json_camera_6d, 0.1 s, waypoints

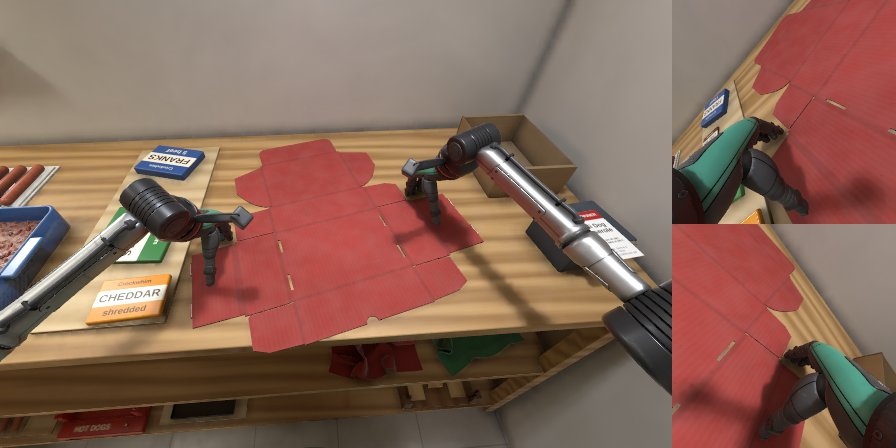R 198 -44 687, 12 74 66, -31 -60 73, 96, tips 15 -12 123, 21 106 124, 3 106 125, -13 107 122, -28 104 102. L -230 63 589, -6 77 64, 3 64 -77, 96, tips 15 12 123, 21 -106 124, 4 -106 126, -13 -107 122, -28 -104 102. Base. Head 3 43. Camera 1344, 0 -68 -73
{"right": {"position": [0.198, -0.044, 0.687], "rotation": [-0.943, 0.293, -0.159, -0.311, -0.605, 0.733], "gripper": 0.096, "thumb": [0.015, -0.012, 0.123], "index": [0.021, 0.106, 0.124], "middle": [0.003, 0.106, 0.125], "ring": [-0.013, 0.107, 0.122], "little": [-0.028, 0.104, 0.102]}, "left": {"position": [-0.230, 0.063, 0.589], "rotation": [0.998, 0.031, 0.060, 0.026, 0.642, -0.766], "gripper": 0.096, "thumb": [0.015, 0.012, 0.123], "index": [0.021, -0.106, 0.124], "middle": [0.004, -0.106, 0.126], "ring": [-0.013, -0.107, 0.122], "little": [-0.028, -0.104, 0.102]}, "base": [0.000, 0.000, 0.000], "head": [0.045, 0.745]}

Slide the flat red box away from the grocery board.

{"right": {"position": [0.203, -0.031, 0.683], "rotation": [-0.945, 0.286, -0.157, -0.303, -0.593, 0.746], "gripper": 0.096, "thumb": [0.015, -0.012, 0.123], "index": [0.021, 0.106, 0.124], "middle": [0.004, 0.106, 0.125], "ring": [-0.013, 0.107, 0.122], "little": [-0.028, 0.104, 0.102]}, "left": {"position": [-0.226, 0.074, 0.583], "rotation": [0.998, 0.031, 0.058, 0.026, 0.626, -0.779], "gripper": 0.096, "thumb": [0.015, 0.012, 0.123], "index": [0.021, -0.106, 0.124], "middle": [0.004, -0.108, 0.126], "ring": [-0.013, -0.107, 0.122], "little": [-0.028, -0.104, 0.102]}, "base": [0.000, 0.000, 0.001], "head": [0.043, 0.736]}
